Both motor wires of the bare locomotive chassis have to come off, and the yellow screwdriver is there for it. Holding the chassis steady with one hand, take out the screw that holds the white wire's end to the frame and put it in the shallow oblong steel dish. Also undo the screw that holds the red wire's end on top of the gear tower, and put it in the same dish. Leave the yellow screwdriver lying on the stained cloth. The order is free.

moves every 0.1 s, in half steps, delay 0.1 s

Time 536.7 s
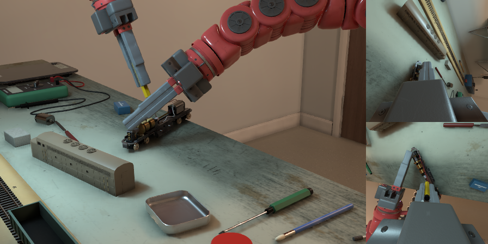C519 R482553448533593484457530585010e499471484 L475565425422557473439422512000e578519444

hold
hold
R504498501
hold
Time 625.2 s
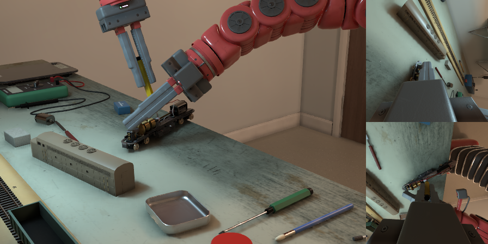C519 R483553448528595486587480544010e501469484 L475565426422557473439422512000e578519444

R504500498492478504500
R504500498492476504500
R504500498492476504500
hold
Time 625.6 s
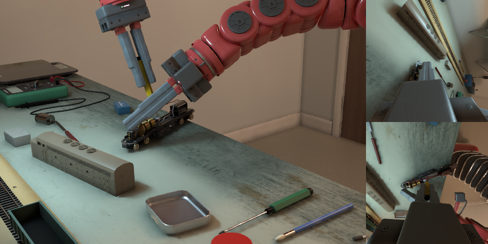C519 R483553448528595486582484555010e502469484 L475565426422557473439422512000e578519444

hold
hold
hold
hold
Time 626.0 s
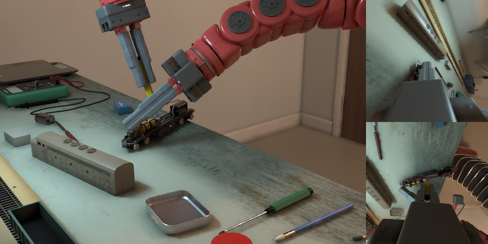C519 R483553448528595486578486561010e501469484 L475565426422557473439422512000e578519444

hold
hold
hold
R504500498499492502500
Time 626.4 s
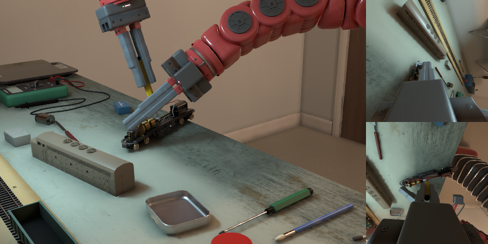C519 R483553448528595486578486561010e501469484 L475565426422557473439422512000e578519444

R504500498496484502500
R504500498495478503500
R504500501492478504500
R503500500492478504500
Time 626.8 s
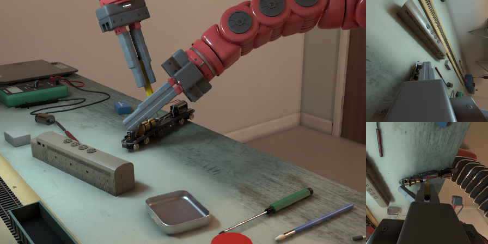C519 R483553448529595486574487566010e501469484 L475565426422557473439422512000e578519444

R504500501492478504500
R504500498
hold
R502500497500496500500
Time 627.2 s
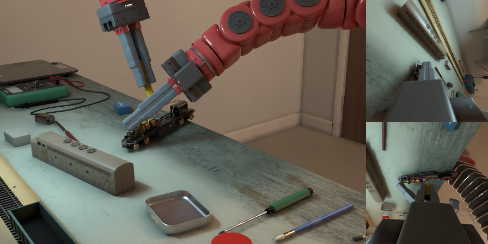C519 R483553448528595485566492575010e502469485 L475565426422557473439422512000e578519444

hold
hold
hold
hold
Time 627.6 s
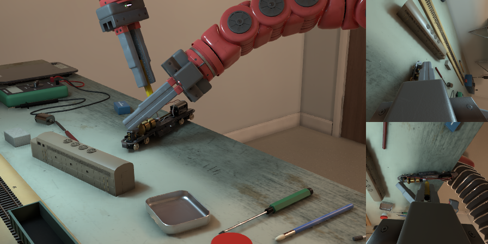C519 R483553448529595486564492576010e501469484 L475565426422557473439422512000e578519444

hold
hold
hold
R504500501496494502500
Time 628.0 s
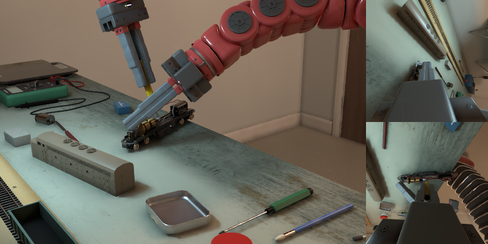C519 R483553448529595486564492576010e501469484 L475565426422557473439422512000e578519444

R506500499495486503500
R504500501492480504500
R504500498493476502500
R504500498493476502500
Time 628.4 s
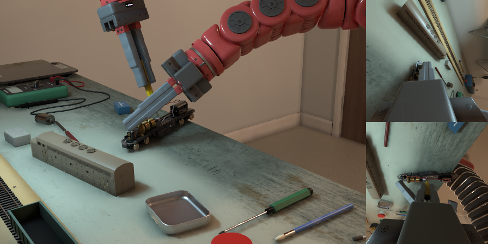C519 R483553448528595486560494580010e502469485 L475565426422557473439422512000e578519444

R504500498495478503500
R504500498495484503500
hold
hold
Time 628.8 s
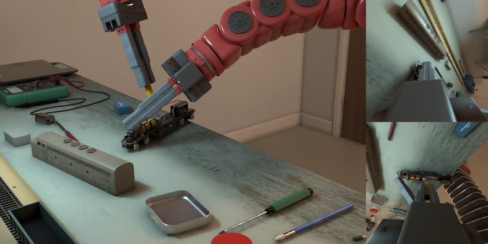C519 R483553448528595486550498587010e501469484 L475565426422557473439422512000e578519444

hold
hold
hold
hold
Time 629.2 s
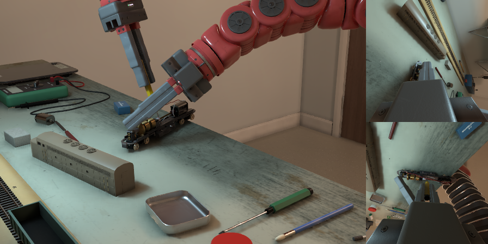C519 R483553448528595486548499588010e502469484 L475565426422557473439422512000e578519444

hold
R503500500497492500500
R504500498496486502500
R504500498495480503500
